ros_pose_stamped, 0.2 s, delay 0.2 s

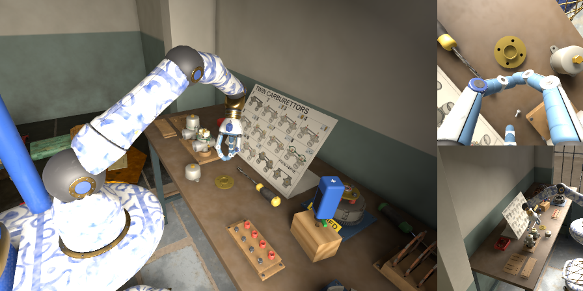R 519 123 912, -32 -33 -89, -38 90 -20, 67, tips 0 2 140, 9 7 143, -96 55 128. Base. Camera 118 -483 1410, 44 73 -52, 86 -50 2
pose: {position: {x: 0.5186, y: 0.1226, z: 0.9117}, orientation: {x: 0.169, y: -0.957, z: 0.141, w: 0.190}}
gripper: {position: 0.0667}
thumb: {thumb_x: 0.0000, thumb_y: 0.0019, thumb_z: 0.1401}
index: {index_x: 0.0089, index_y: 0.0067, index_z: 0.1425}
middle: {middle_x: -0.0963, middle_y: 0.0553, middle_z: 0.1280}
base: {forward: 0.0000, left: 0.0000, turn_left: 0.000}

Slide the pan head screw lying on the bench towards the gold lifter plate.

pose: {position: {x: 0.4943, y: 0.1620, z: 0.9200}, orientation: {x: -0.025, y: -0.956, z: 0.132, w: 0.261}}
gripper: {position: 0.0689}
thumb: {thumb_x: 0.0000, thumb_y: 0.0092, thumb_z: 0.1349}
index: {index_x: -0.0060, index_y: -0.0038, index_z: 0.1323}
middle: {middle_x: -0.0970, middle_y: 0.0558, middle_z: 0.1271}
base: {forward: 0.0000, left: 0.0001, turn_left: 0.000}
